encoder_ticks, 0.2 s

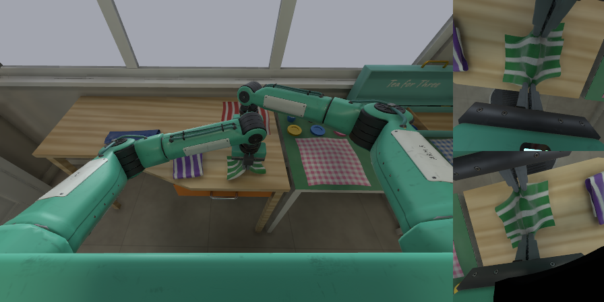R joints 77 20 -91 74 92 -90 -123, 617 -82 820, -27 1 -96, 5 100 0, 2. L joints 61 8 -78 95 59 -98 78, 506 -75 819, 4 0 -100, -5 -100 0, 4. Torso joints 612. Base. Head 0 52. Camera 132 -1 1395, 61 0 -79, 0 -100 0
2922,2280,1011,2894,3099,1026,646,2,2742,2140,1160,3126,2724,930,2935,4,612,0,0,2048,2047,2639

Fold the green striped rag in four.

2933,2282,1019,2900,3106,1012,651,2,2753,2139,1171,3133,2736,914,2939,6,612,0,0,2048,2047,2639
